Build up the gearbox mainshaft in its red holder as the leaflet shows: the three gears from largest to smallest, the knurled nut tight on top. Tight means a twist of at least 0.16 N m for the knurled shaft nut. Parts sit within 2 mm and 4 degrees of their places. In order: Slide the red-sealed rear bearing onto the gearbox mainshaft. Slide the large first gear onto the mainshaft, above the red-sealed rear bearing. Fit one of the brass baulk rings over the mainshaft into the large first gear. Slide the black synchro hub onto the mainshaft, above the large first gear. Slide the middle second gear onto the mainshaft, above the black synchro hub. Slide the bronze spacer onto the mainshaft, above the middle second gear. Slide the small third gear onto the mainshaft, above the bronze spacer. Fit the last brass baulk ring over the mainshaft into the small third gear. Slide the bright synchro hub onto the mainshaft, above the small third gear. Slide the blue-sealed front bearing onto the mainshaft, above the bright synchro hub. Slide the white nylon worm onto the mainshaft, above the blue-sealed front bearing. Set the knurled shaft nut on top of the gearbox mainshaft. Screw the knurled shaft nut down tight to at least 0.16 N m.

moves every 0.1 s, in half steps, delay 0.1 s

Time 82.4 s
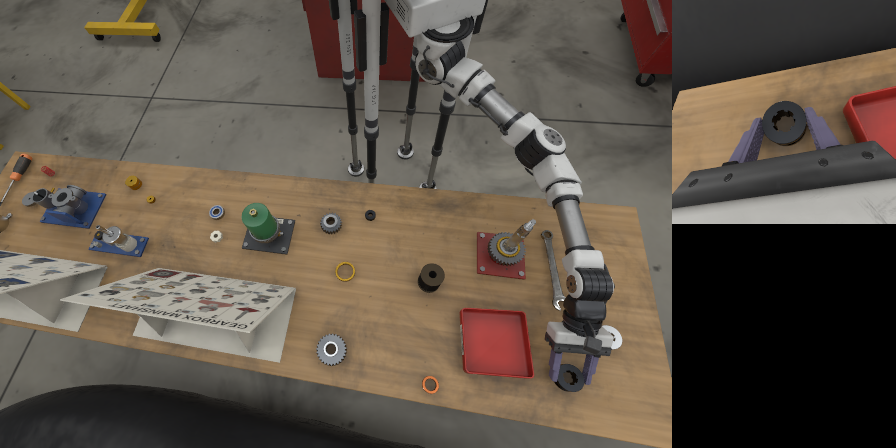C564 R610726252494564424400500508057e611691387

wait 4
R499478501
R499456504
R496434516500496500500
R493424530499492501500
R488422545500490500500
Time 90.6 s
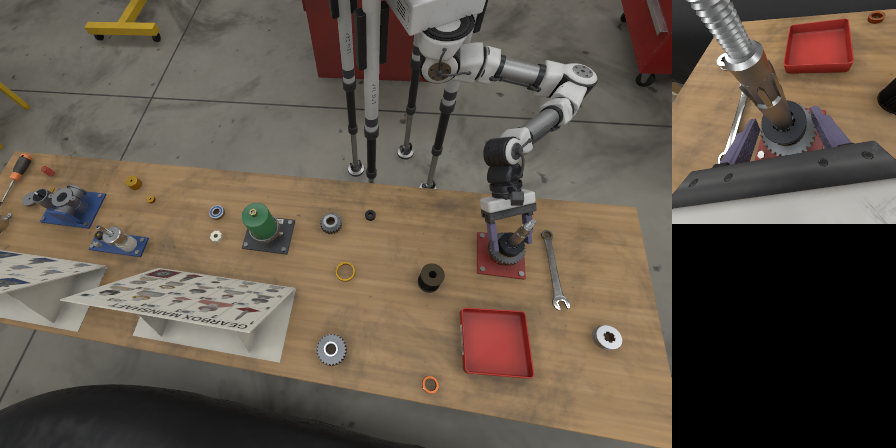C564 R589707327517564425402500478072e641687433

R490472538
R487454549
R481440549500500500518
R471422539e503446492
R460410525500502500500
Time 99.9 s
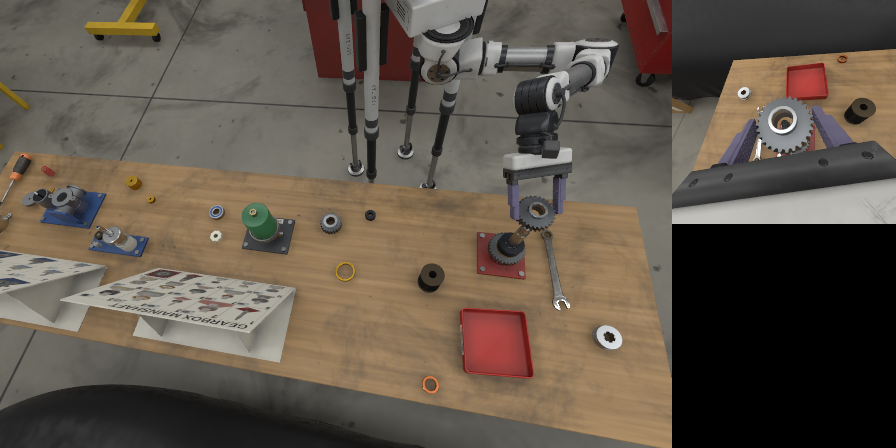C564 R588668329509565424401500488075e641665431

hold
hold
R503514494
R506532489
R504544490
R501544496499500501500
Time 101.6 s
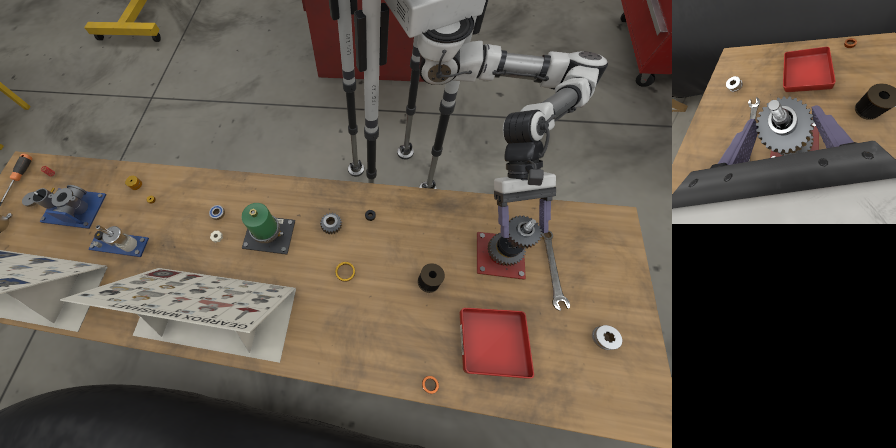C564 R589687327509564424401500488075e642677434

R500530500
R500542500
R499544501
R499542501
R499536501
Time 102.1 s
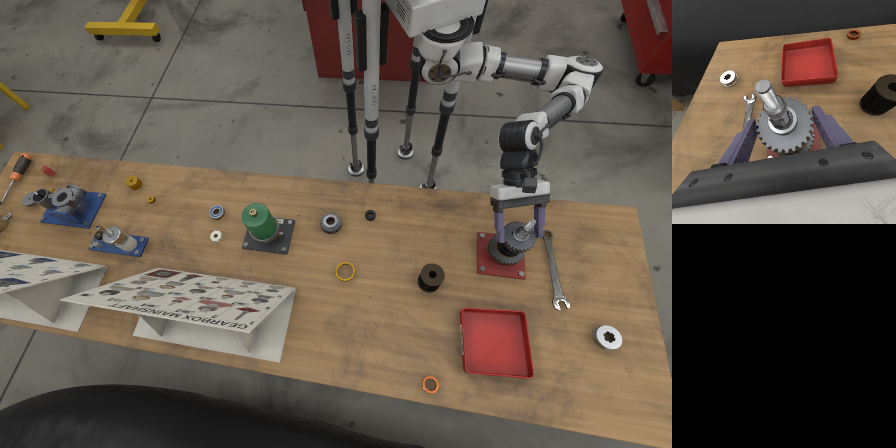C564 R589696326509564424401500488075e642682435

R499526501
R499516501
R499508501
hold
hold
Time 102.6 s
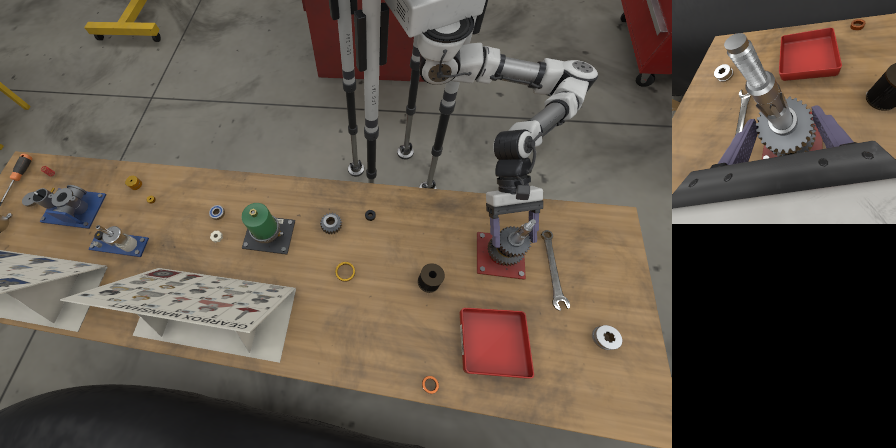C564 R589702326509564423401500488075e642686436

R500506500503500500515
R500504500
hold
hold
hold
hold
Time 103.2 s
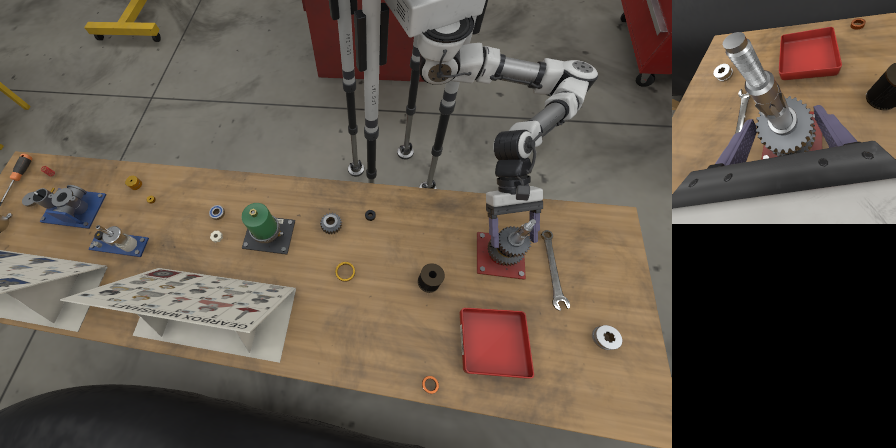C564 R588702326509564424401500488088e641686436

hold
hold
R498490521
R494478542
R485462556
R474454559500500500462
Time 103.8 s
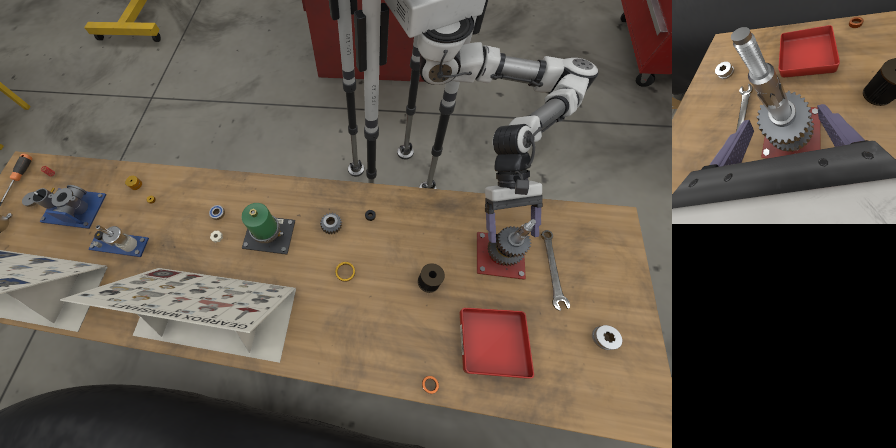C564 R588700331509564424401500488090e642685438

R449446539500502500500
R426442510e492442438
R413448482501504501500
R410456462
R412468447500502500500
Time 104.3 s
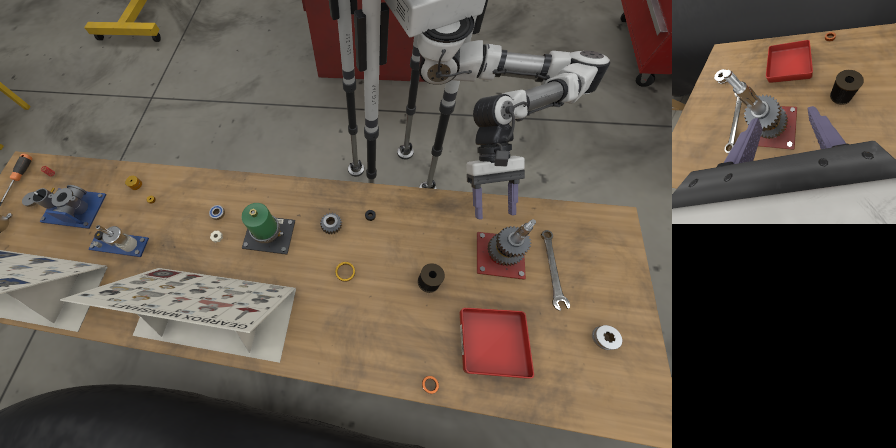C564 R573686337508564424401500490058e641673429

R416478434499502499500
R427496423499504499500
R439510414
R452524407499502501500
R460534405499504501500
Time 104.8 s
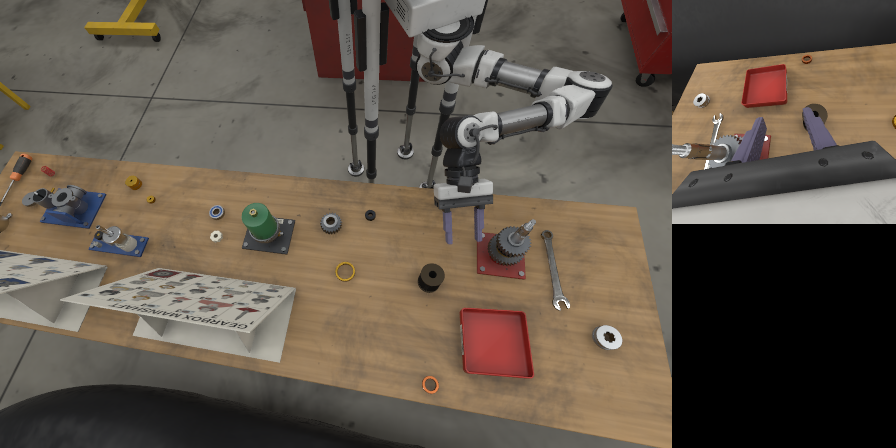C564 R552682318506565424400500492052e627665402

R470542403
R476544404497504500500
R477544402
R479544401
R479542401500504500500
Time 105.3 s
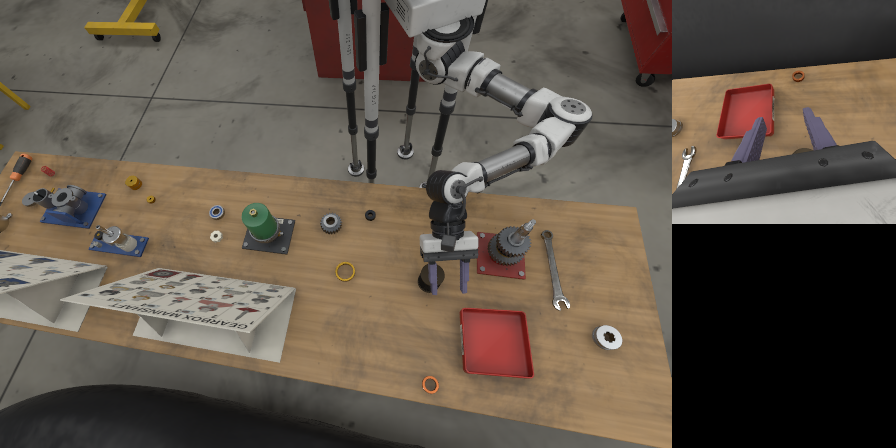C564 R544692295504564424400500495052e614670387

R480540402
R479540404497502500500
R479542406497502500500
R483544414
R487544423497502500500
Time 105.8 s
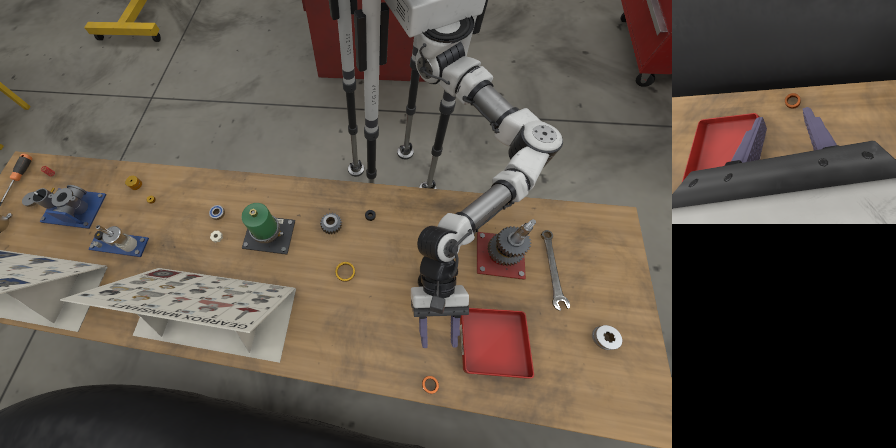C564 R537705266503565424400500497052e597675375

R489544440
R495542455499502501500
R498536469
R500532480
R503520492
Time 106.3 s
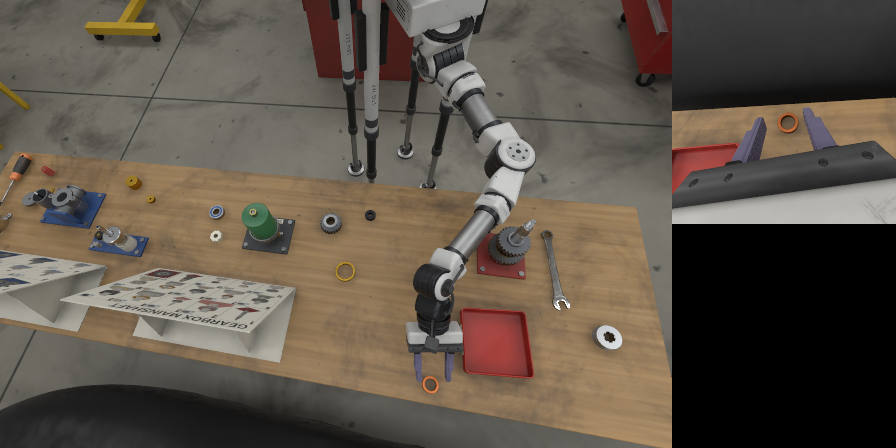C564 R534715252501565424400500498052e585680370

R503508497
hold
R501502499
hold
hold
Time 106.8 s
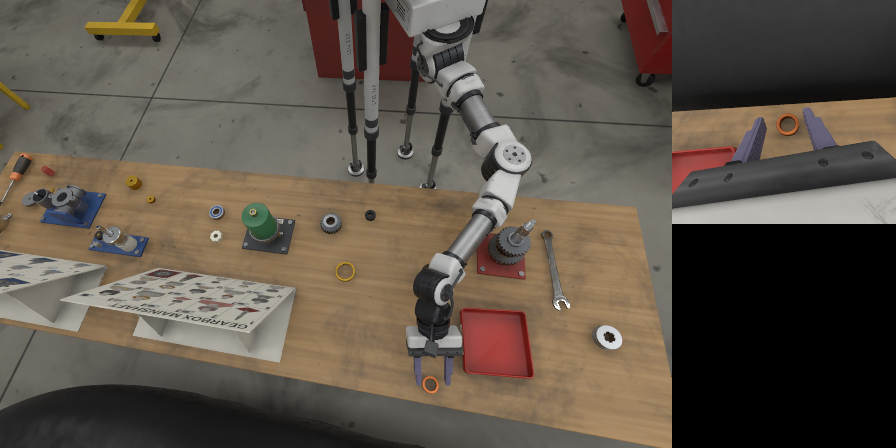C564 R534718250501564423400500498052e584682369

R499512493499500499497
R500526486
R500532486
R500526492
R500520497
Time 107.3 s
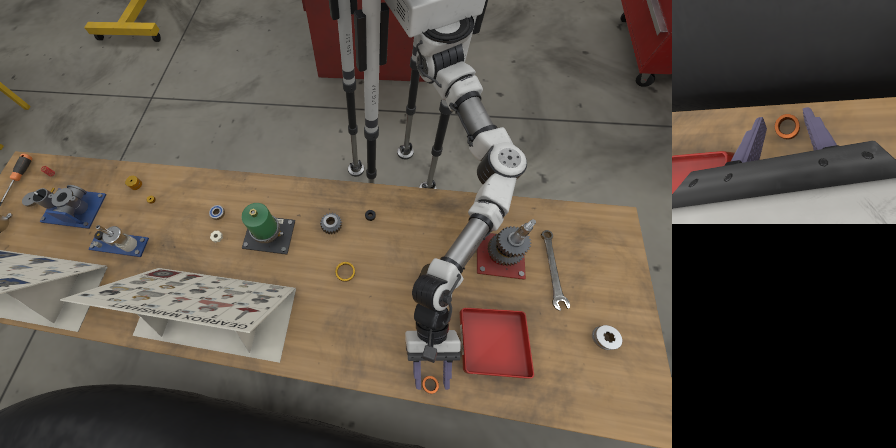C564 R534723248502564423400500498052e581684369

R500518500
R500512500
hold
hold
R500500500500500500460
R500500500500500500460
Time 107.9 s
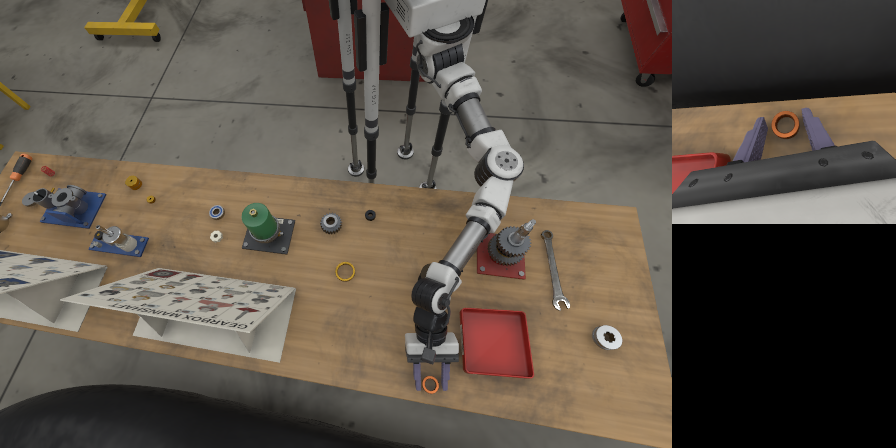C564 R534727247502564423400500498049e581686369

R500500500500500500460
hold
R500500500500500500464
hold
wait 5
R501478501
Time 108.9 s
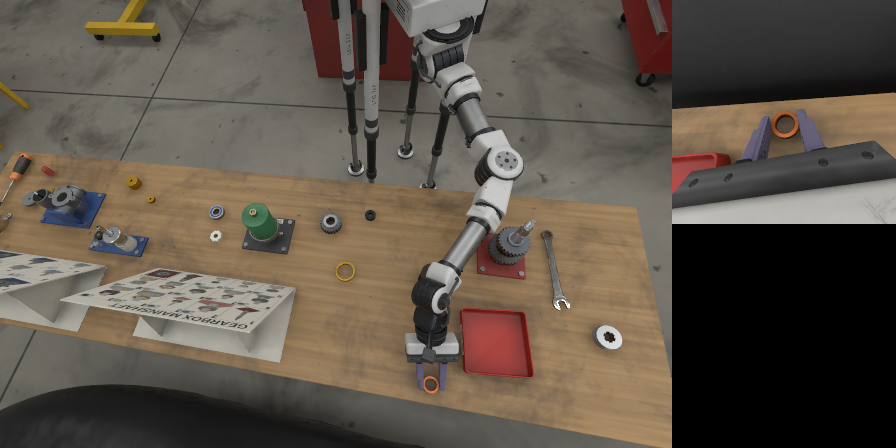C564 R534727247502564423400500498036e581686369

R503454506
R510436521e530460505
R518430538e549458513
R526428558501498501500e563464522
R530430571503496500500e569470533
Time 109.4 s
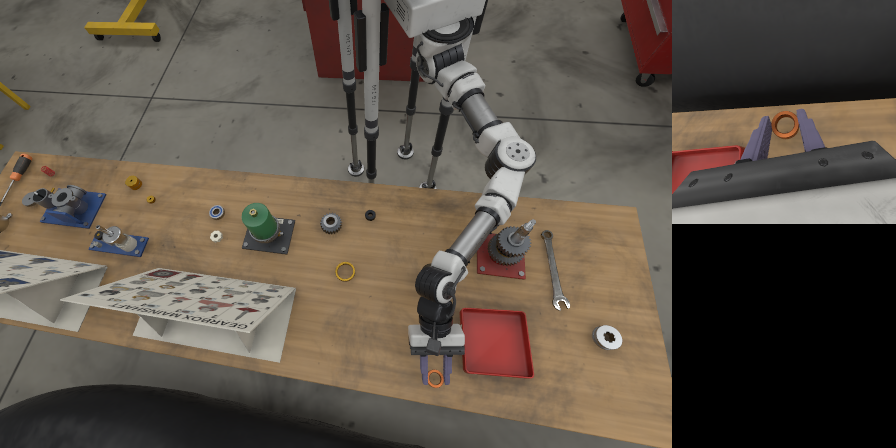C564 R535717250502564423400500498036e587679370

R533432577
R532434578
R530440582500496500500
R527440585
R526440587503496500500
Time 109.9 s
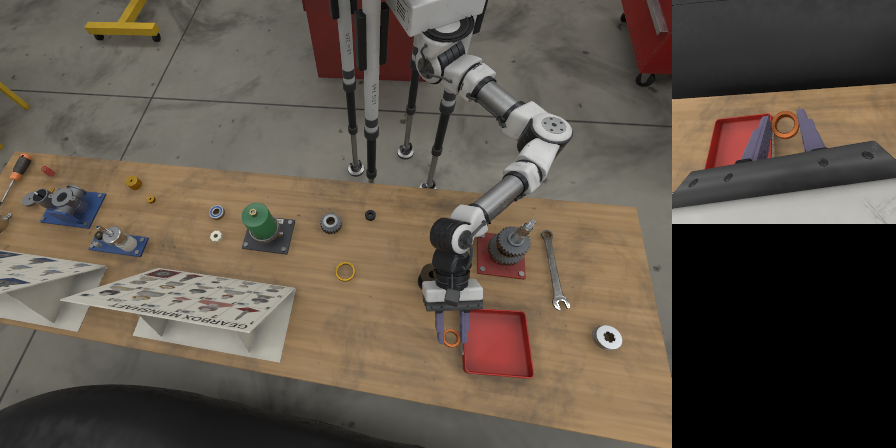C564 R544696272504563423400500495036e605671380

R526442589
R526444589503496500500
R527446591
R533450591500496500500
R541454588
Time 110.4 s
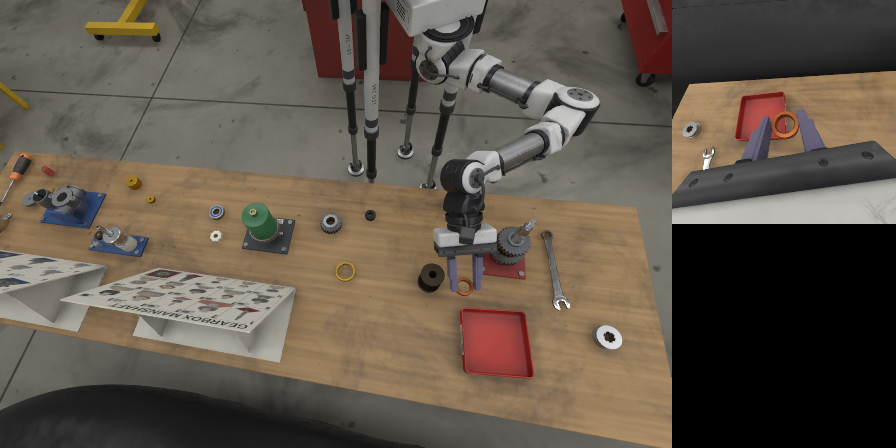C564 R551680297506564423400500492036e618663392

R551456584501496499500
R561460580
R573466572501498501500
R580472565501498501500
R580478553
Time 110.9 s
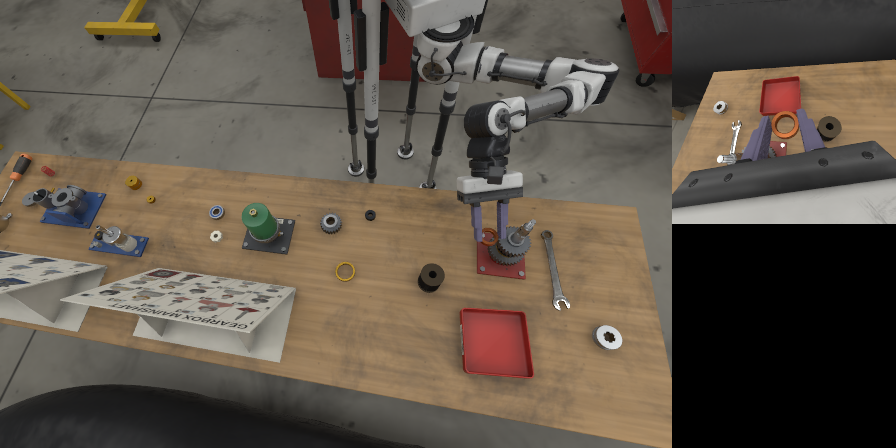C564 R565668319508564423401500490036e632660410

R574486542500498500500
R569494528
R561502516500498500500
R544510502
R526514492
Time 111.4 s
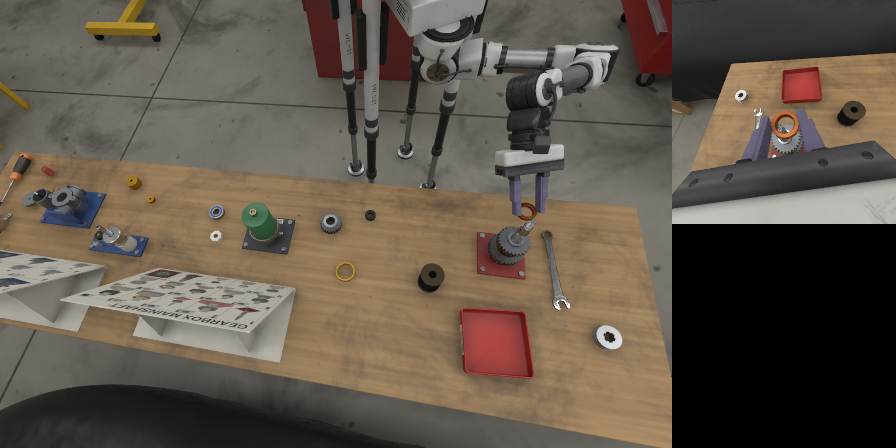C564 R585665329509564423401500488036e640665428

R511512492
R504506496
hold
hold
hold
R501518496
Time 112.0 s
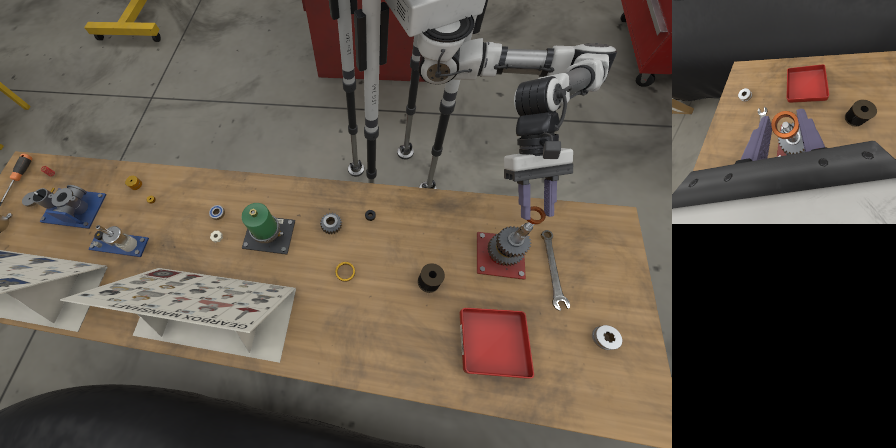C564 R588668328509564423401500488036e641667430

R503538492
R504546493501500501500
R503546497
R501540499
R500530500
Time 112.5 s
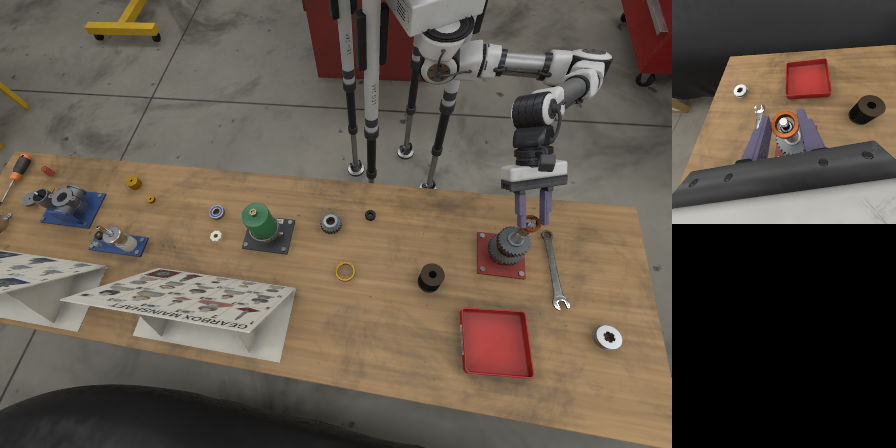C564 R589677327509564424401499488036e641673431

R500530500
R500530500
R500530500
R500524500
R499514501
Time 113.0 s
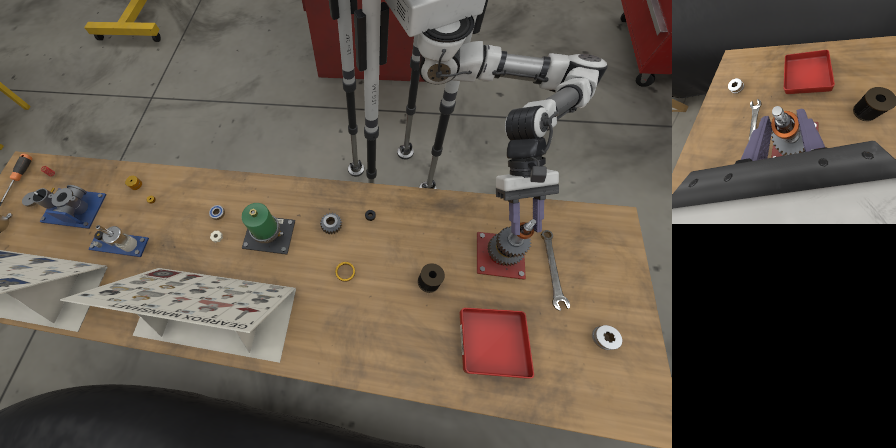C564 R589684326509564424401499488036e641678432

hold
hold
R500514500
R500526500
R500532500
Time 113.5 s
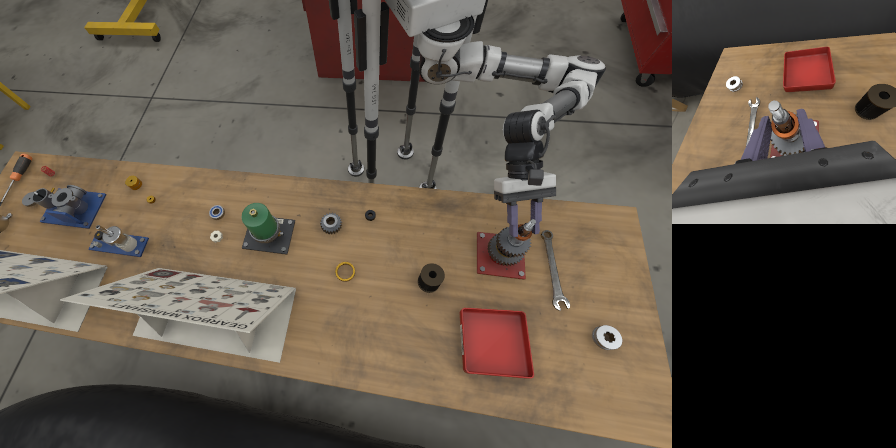C564 R589688326509564424401500488036e641679433

R500528500
R500524500
R500516500
R500508500
hold
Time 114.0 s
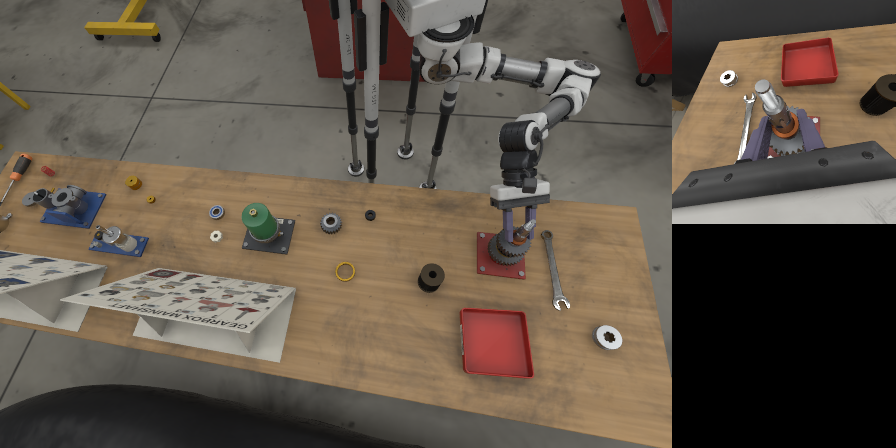C564 R589695326509564424401500488036e641684434

R499502501
hold
R500502500501500499516
hold
R500500500
hold
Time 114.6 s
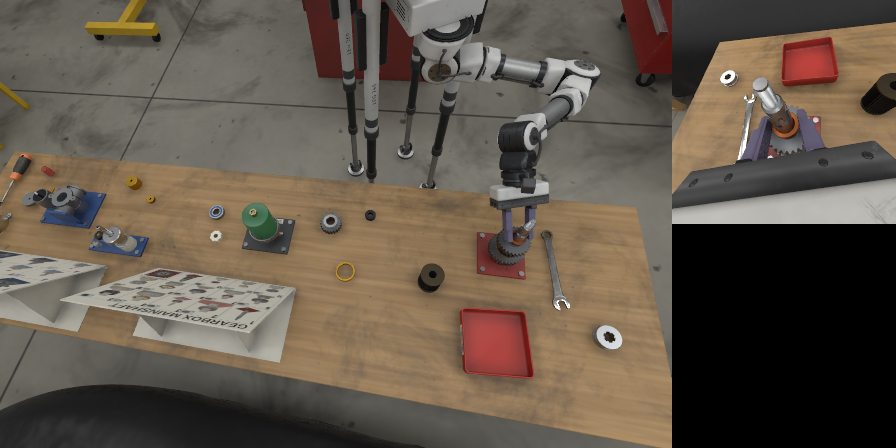C564 R589695326509564424401500488036e641684434

hold
hold
hold
hold
R498490518
R494478540
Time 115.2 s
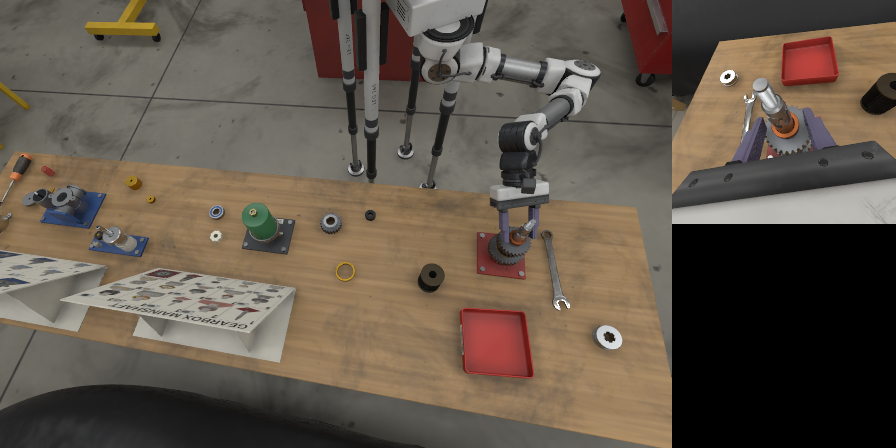C564 R589695327509564424401500488052e641684434

R482468554
R468464553
R440464539
R415464522501502501526
R402472506500506500500
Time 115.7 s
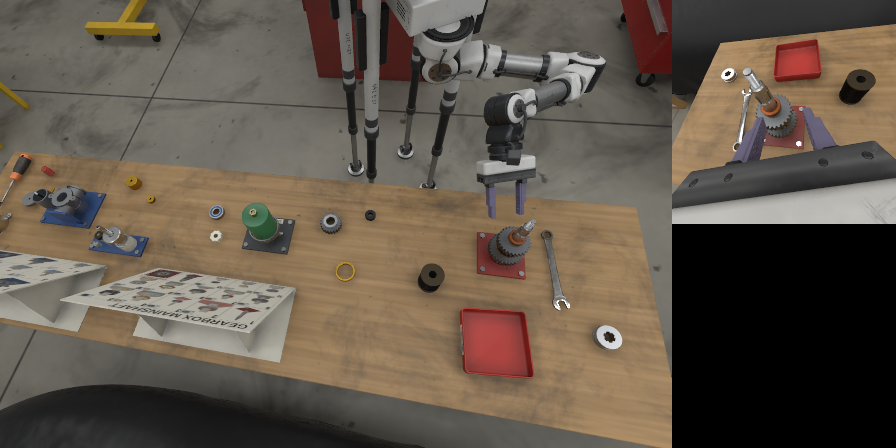C564 R578686339509564424401500488052e642678435

R398480496501508499500
R395486493501510499500e462452409
R394492494500512500500
R394502497500514500500
R394510500501518501500
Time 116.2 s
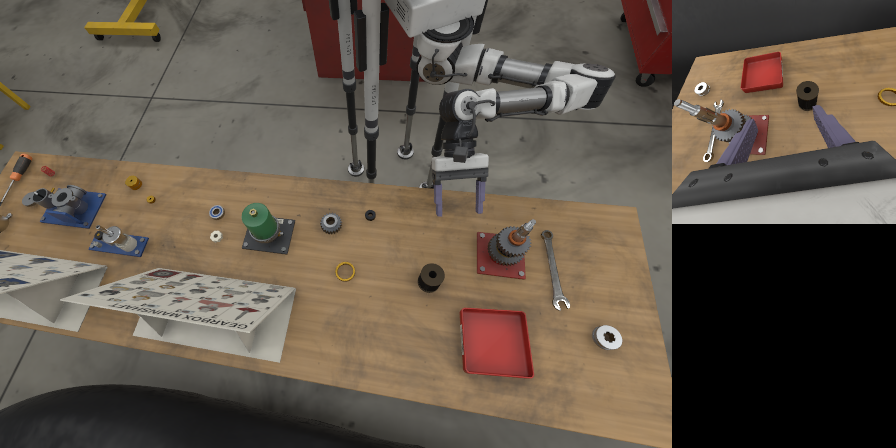C564 R550681338502564424400500497078e633666411

R395520504501520501500
R398526510500524500500
R398530516500526500500
R399534523501528501500
R401536527501530501500
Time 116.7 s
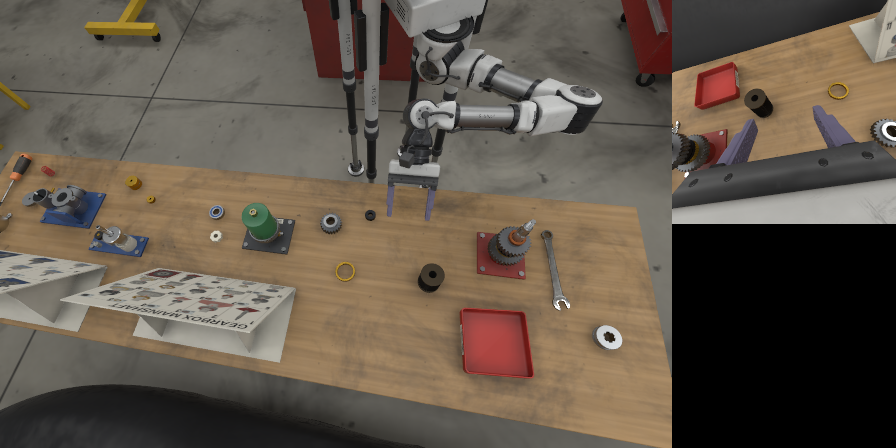C564 R522688340486565425402500518078e619664393

R403538533501532499500
R405538537501532499500
R406538538501532501500
R410540540501532501500
R416542540501530499500
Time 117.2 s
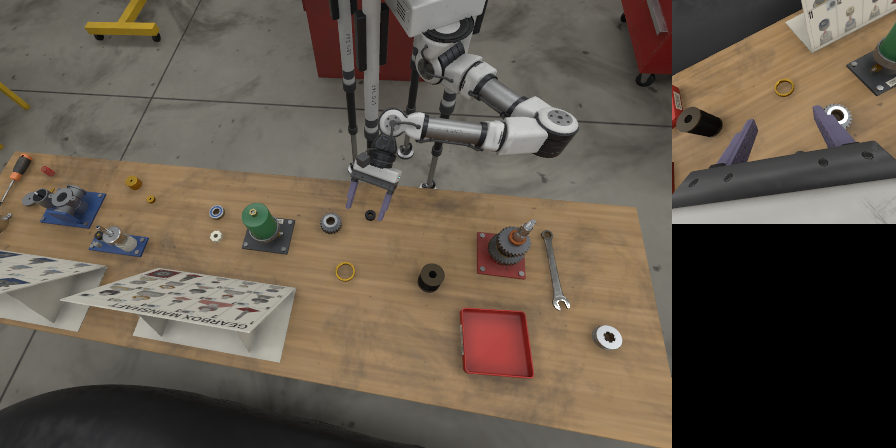C564 R496698349466566433411500546078e606669381

R425544534501526499500
R435544527501522501500
R450544521501518501500
R463542514500514500500e479518490
R474536505500508500500
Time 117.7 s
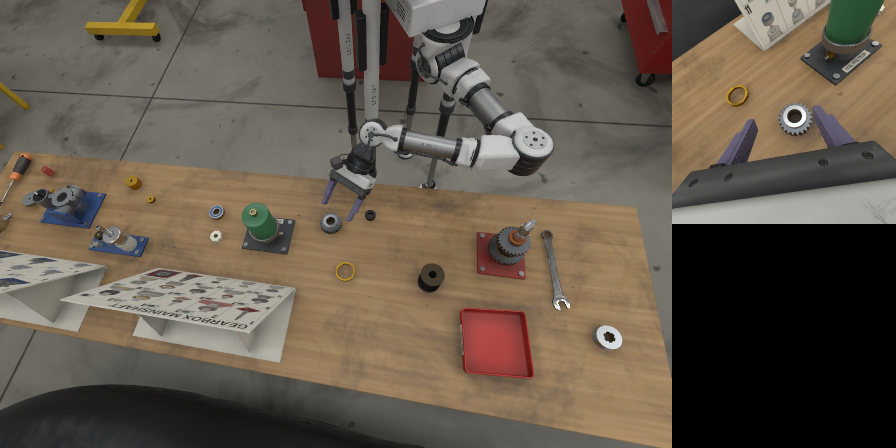C564 R478710356453567443423500563078e594675373

R484528498500504500500
R494518497
R499508499
hold
hold
